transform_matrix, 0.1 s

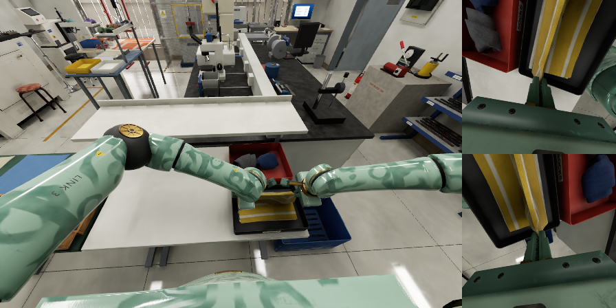R 391 -283 126, 31 -6 -95, 95 0 31, 3. L 391 -64 129, 32 0 -95, -95 0 -32, 3. Base. Head -3 48. Camera 112 -4 686, 67 -3 -74, -5 -100 0
right matrix: 0.016 0.950 0.311 0.391 0.998 0.004 -0.063 -0.283 -0.061 0.311 -0.948 0.126; gripper: 0.003
left matrix: 0.004 -0.948 0.318 0.391 -1.000 -0.003 0.003 -0.064 -0.002 -0.318 -0.948 0.129; gripper: 0.003
base: 0.000 0.000 0.000
head: -0.051 0.836

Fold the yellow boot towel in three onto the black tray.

right matrix: 0.009 0.936 0.353 0.384 0.999 0.010 -0.053 -0.283 -0.054 0.353 -0.934 0.125; gripper: 0.005
left matrix: 0.004 -0.937 0.350 0.384 -1.000 -0.004 0.002 -0.065 -0.001 -0.350 -0.937 0.126; gripper: 0.006
head: -0.054 0.838
